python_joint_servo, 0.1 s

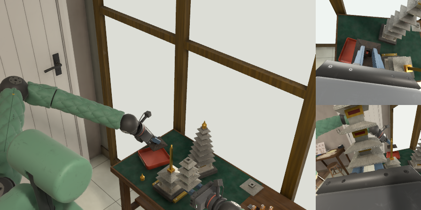R joints 99 80 -115 138 -153 -19 -131, 547 -172 301, 28 96 0, 96 -28 0, 25. L joints 106 45 -120 112 54 -38 60, 839 129 173, 60 -33 -73, -49 -87 0, 23. Torso joints 645. Camera -350 -586 1314, 71 42 -56, 51 -86 -1
right.servo_j([1.720, 1.397, -2.004, 2.412, -2.666, -0.329, -2.279])
right.gripper.move(0.025)
left.servo_j([1.857, 0.781, -2.097, 1.959, 0.949, -0.659, 1.045])
left.gripper.move(0.023)
torso.move(0.645)

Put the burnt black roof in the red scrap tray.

right.servo_j([1.721, 1.397, -2.004, 2.412, -2.667, -0.330, -2.277])
right.gripper.move(0.016)
left.servo_j([1.802, 0.795, -2.132, 1.882, 0.963, -0.540, 0.921])
left.gripper.move(0.015)
